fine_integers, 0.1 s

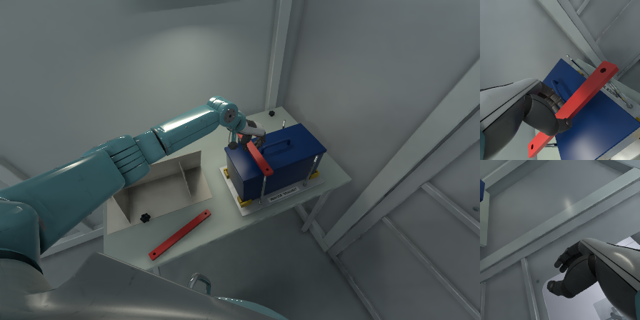R 433 -444 1103, 43 -31 -84, 89 -1 46, 30, tips 15 24 124, 21 69 125, 4 69 125. L 603 143 972, 10 9 -99, -67 74 0, 23, tips 15 -29 124, 21 -67 125, 4 -67 125. Base. Head 18 50. Camera 101 24 1512, 61 20 -77, 31 -95 0
43322,-44415,110334,19100,17401,1521,2959,1488,2443,12406,2145,6895,12517,420,6908,12544,60259,14296,97206,-10898,28116,804,2297,1543,-2874,12413,2061,-6667,12471,388,-6676,12527,0,0,0,3130,8724

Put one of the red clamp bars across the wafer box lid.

43288,-44416,110341,19098,17405,1531,2959,1504,2395,12390,2143,6900,12515,468,6840,12542,61001,14643,96108,-10875,28045,813,804,1646,-4489,11945,2030,-5752,12227,419,-6013,12287,-11,10,1,3128,8725
